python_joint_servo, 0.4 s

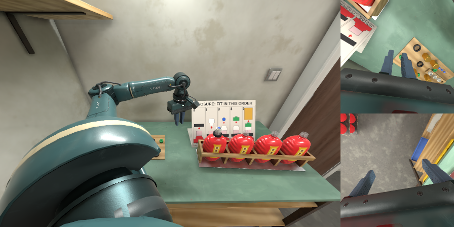R joints -23 124 35 115 -58 83 -140, 377 -299 343, 0 0 -100, 0 100 0, 110. L joints 79 85 -71 109 -89 97 -72, 376 432 242, 0 0 -100, -99 10 0, 19. Torso joints 438. Base. Head 56 32. Camera 79 74 587, 47 70 -54, 83 -56 0
right.servo_j([-0.400, 2.172, 0.604, 2.006, -1.020, 1.451, -2.440])
right.gripper.move(0.110)
left.servo_j([1.370, 1.484, -1.238, 1.911, -1.548, 1.698, -1.249])
left.gripper.move(0.019)
torso.move(0.438)
base.move(0.000, 0.000, 0.000)
head.move(0.977, 0.566)

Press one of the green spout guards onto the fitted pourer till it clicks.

right.servo_j([-0.399, 2.173, 0.605, 2.006, -1.020, 1.451, -2.440])
left.servo_j([1.349, 1.782, -1.366, 1.950, -1.533, 1.538, -1.474])
